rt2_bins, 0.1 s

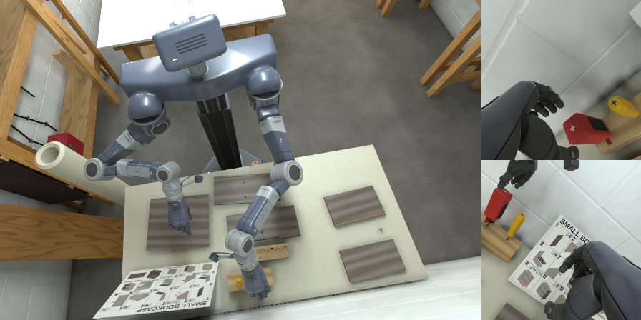R 449 -172 1046, 29 1 -96, 96 0 29, 32, tips 15 14 124, 15 79 125, 7 44 74, -10 40 66, -22 40 59. L 684 44 1036, 0 20 -98, -100 4 0, 62, tips 15 -9 124, 21 -86 125, 4 -86 125, -12 -86 122, -28 -88 109. Base. Camera 653 73 2031, -40 0 -91, 19 98 -8

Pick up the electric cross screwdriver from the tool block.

0 128 128 128 128 128 128 170 128 128 128 128 128 128 128 128 128 128 128 128 128 128 128 128 128 128 128 128 128 90 128 128 128 128 128 128 128 128 128 128 128 128 128 128 128 128 128 128
